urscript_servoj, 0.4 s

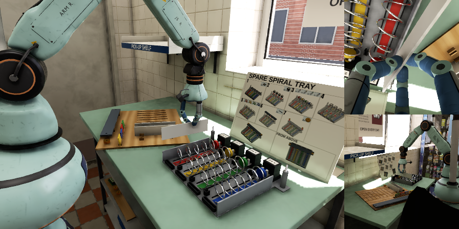R joints 8 33 103 1 39 -88, 493 -68 139, 0 0 -100, 18 98 0, 6, tips 0 -6 146, 11 8 147, -11 8 147. Torso joints 313. Base. Camera 8 -653 451, 52 78 -35, 83 -56 0
servoj([0.1375, 0.5785, 1.7926, 0.0254, 0.6880, -1.5416])
rq_move(244)
set_thumb([0.000, -0.006, 0.146])
set_index([0.011, 0.008, 0.147])
set_middle([-0.011, 0.008, 0.147])
set_torso([0.313])
set_base([0.000, 0.000, 0.0000])

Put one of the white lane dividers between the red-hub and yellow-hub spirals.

servoj([0.2538, 0.6942, 1.6904, 0.0340, 0.6737, -1.7825])
rq_move(255)
set_thumb([0.000, 0.010, 0.137])
set_index([0.005, -0.006, 0.142])
set_middle([-0.005, -0.006, 0.141])
